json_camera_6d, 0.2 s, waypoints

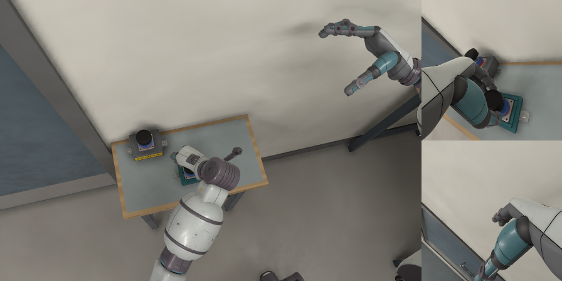R 292 -182 802, -94 31 -12, -32 -95 7, 119, tips 21 -14 152, 30 130 154, 6 130 155. L -68 90 1242, -6 33 94, 83 54 -14, 47, tips 22 -23 153, 34 -91 155, 9 -91 154. Camera 1284, 6 -34 -94
{"right": {"position": [0.292, -0.182, 0.802], "rotation": [0.091, -0.108, -0.990, -0.318, -0.945, 0.074], "gripper": 0.119, "thumb": [0.021, -0.014, 0.152], "index": [0.030, 0.130, 0.154], "middle": [0.006, 0.130, 0.155]}, "left": {"position": [-0.068, 0.090, 1.242], "rotation": [0.556, -0.772, 0.309, 0.829, 0.542, -0.137], "gripper": 0.047, "thumb": [0.022, -0.023, 0.153], "index": [0.034, -0.091, 0.155], "middle": [0.009, -0.091, 0.154]}}

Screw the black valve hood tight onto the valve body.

{"right": {"position": [0.293, -0.183, 0.802], "rotation": [0.091, -0.108, -0.990, -0.317, -0.945, 0.074], "gripper": 0.119, "thumb": [0.021, -0.014, 0.152], "index": [0.030, 0.130, 0.154], "middle": [0.006, 0.130, 0.155]}, "left": {"position": [-0.067, 0.090, 1.243], "rotation": [0.556, -0.770, 0.312, 0.829, 0.543, -0.137], "gripper": 0.031, "thumb": [0.022, -0.032, 0.151], "index": [0.033, -0.087, 0.154], "middle": [0.009, -0.089, 0.153]}}
